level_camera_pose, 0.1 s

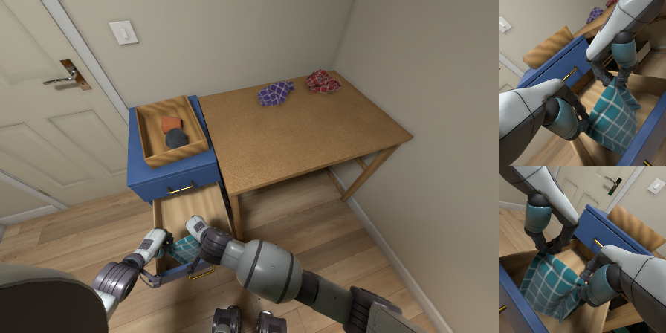R -207 806 229, -7 99 9, -64 -12 76, 0, tips 23 52 151, 31 70 155, 5 69 153. L -335 804 182, 0 99 12, -5 12 -99, 0, tips 22 -53 151, 31 -69 154, 6 -66 152. Base. Head 7 54. Camera 1488, 0 81 58, 100 0 0
R448701307493599509436488576000t500500500i500500500m500500500 L416701296500599512495512401000t500500500i500500500m500500500 B500500500 E500500

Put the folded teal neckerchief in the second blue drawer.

R447704312493599509436488576000t501518492i499483493m501496498 L415703300500599512495512401000t502482492i499515494m500502499
